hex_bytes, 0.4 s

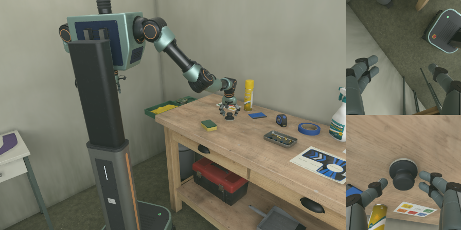R 328 667 1473, 11 95 29, -94 0 35, 57, tips 0 -38 145, 12 37 146, -12 36 146. L -454 583 1759, 0 100 0, 10 0 -100, 92, tips 0 55 146, 12 -54 146, -12 -54 147. Base. Camera 710, -3 41 91, 100 6 0

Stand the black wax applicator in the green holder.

800800800800800800BFB8008B780080075180080074E801800800800800800800450800800800800800800800800800800800800
